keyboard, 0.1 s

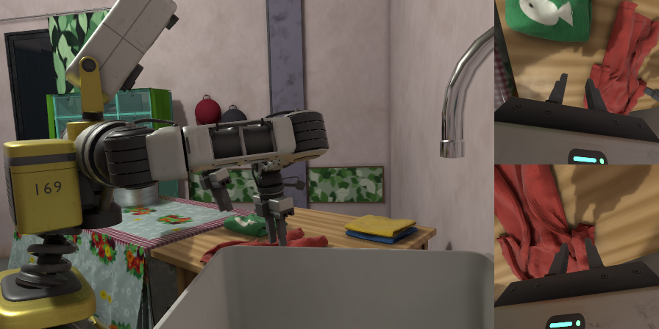R 65 329 1022, 9 99 6, 56 0 -83, 31. L -82 286 1243, 30 95 0, 56 -17 -81, 35. Base. Camera 400, -1 12 99, 100 5 0

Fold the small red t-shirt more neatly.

R> f5 L> a1 r1 w3 x2
